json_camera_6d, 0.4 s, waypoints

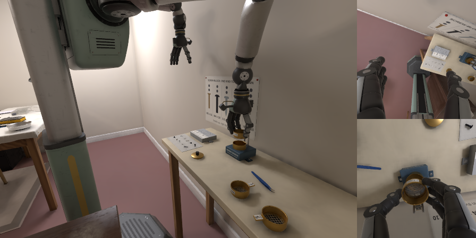R 263 53 722, 5 96 29, -33 -25 91, 51, tips 0 -38 145, 23 20 147, 0 31 147, -23 24 147. L 18 -354 1034, 5 96 29, 63 19 -75, 126, tips 0 76 145, 23 -74 147, 0 -74 147, -23 -74 147. Base. Camera 385, -6 -96 -29
{"right": {"position": [0.263, 0.053, 0.722], "rotation": [-0.943, 0.144, -0.301, -0.329, -0.255, 0.909], "gripper": 0.051, "thumb": [0.000, -0.038, 0.145], "index": [0.023, 0.020, 0.147], "middle": [0.000, 0.031, 0.147], "ring": [-0.023, 0.024, 0.147]}, "left": {"position": [0.018, -0.354, 1.034], "rotation": [0.773, -0.221, 0.595, 0.632, 0.190, -0.751], "gripper": 0.126, "thumb": [0.000, 0.076, 0.145], "index": [0.023, -0.074, 0.147], "middle": [0.000, -0.074, 0.147], "ring": [-0.023, -0.074, 0.147]}, "base": [0.000, 0.000, 0.000]}

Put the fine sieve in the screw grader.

{"right": {"position": [0.264, 0.079, 0.730], "rotation": [-0.943, 0.146, -0.300, -0.329, -0.256, 0.909], "gripper": 0.037, "thumb": [0.000, -0.024, 0.142], "index": [0.023, 0.013, 0.144], "middle": [0.000, 0.024, 0.145], "ring": [-0.023, 0.015, 0.145]}, "left": {"position": [0.018, -0.355, 1.034], "rotation": [0.773, -0.222, 0.595, 0.632, 0.189, -0.751], "gripper": 0.126, "thumb": [0.000, 0.076, 0.145], "index": [0.023, -0.074, 0.147], "middle": [0.000, -0.074, 0.147], "ring": [-0.023, -0.074, 0.147]}, "base": [0.000, 0.000, 0.000]}
